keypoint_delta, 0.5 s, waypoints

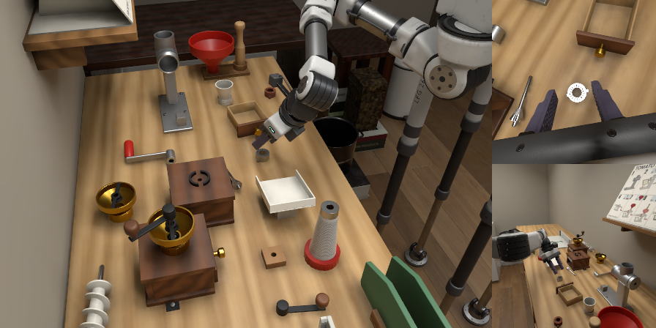R 46 647 838, -43 82 38, 66 -1 75, 50. Camera 714, 0 66 75, 100 0 0

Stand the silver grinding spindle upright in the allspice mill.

R494543506499500501499500501
